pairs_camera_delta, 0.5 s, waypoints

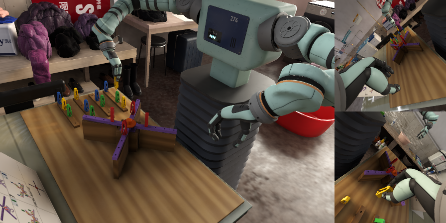R -218 -144 1065, -10 83 55, 53 51 -67, 5, tips 13 27 105, 13 53 105, 5 37 54. L 139 64 581, -9 82 56, 85 36 -39, 31, tips 12 -18 104, 18 -61 105, 4 -62 105. Base. Camera 703, 9 -83 -55

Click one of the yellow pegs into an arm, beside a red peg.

R: position x=+61 y=+43 z=-46 rotation rx=+3.2 ry=-28.8 rz=-19.3 grip=-5 thumb thumb_x=+1 thumb_y=+6 thumb_z=-2 index index_x=+1 index_y=-6 index_z=-2 middle middle_x=+0 middle_y=+0 middle_z=+1 | L: position x=+0 y=+0 z=+0 rotation rx=+0.0 ry=+0.0 rz=+0.1 thumb thumb_x=+0 thumb_y=+0 thumb_z=+0 index index_x=+0 index_y=+1 index_z=+0 middle middle_x=+0 middle_y=+0 middle_z=+0 | base forward=+0 left=+0 turn_left=+0.0
